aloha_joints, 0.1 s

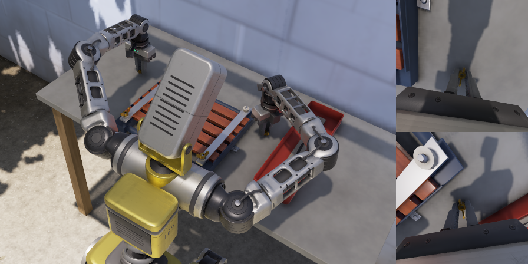R joints 102 27 -96 84 -79 90 -5, 495 -112 844, 0 0 -100, 88 -48 0, 16. L joints -57 131 42 63 119 -81 1, 519 439 848, 0 0 -100, 4 100 0, 16. Torso joints 237. Base. Camera -589 -440 1992, 60 33 -73, 52 -85 4
[-0.999, 2.290, 0.737, 1.101, 2.074, -1.419, 0.014, 0.15, 1.784, 0.475, -1.682, 1.466, -1.382, 1.578, -0.092, 0.15, 0.237, 0.000, 0.000, 0.000]

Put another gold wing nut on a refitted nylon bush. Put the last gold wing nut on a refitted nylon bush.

[-0.941, 2.318, 0.749, 1.053, 2.091, -1.509, -0.001, 0.00, 1.853, 0.460, -1.671, 1.430, -1.325, 1.632, -0.113, 0.01, 0.238, 0.000, 0.000, 0.000]
